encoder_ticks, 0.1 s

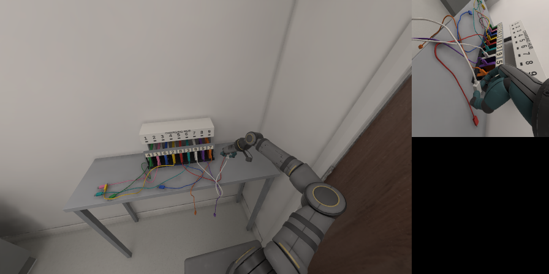R joints 74 71 89 89 -49 53 -66, 560 -102 947, 31 -13 -94, 40 92 0, 5, tips 16 26 90, 15 51 91, 6 38 53. Torso joints 515. Base. Camera 25 140 1503, 79 -17 -59, -21 -98 0
2889,2858,3059,3062,1493,2654,1299,5,16,26,90,15,51,91,6,38,53,515,0,0,2048

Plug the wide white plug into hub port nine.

2888,2858,3059,3063,1493,2653,1300,0,16,33,87,16,44,88,6,38,52,515,0,0,2048
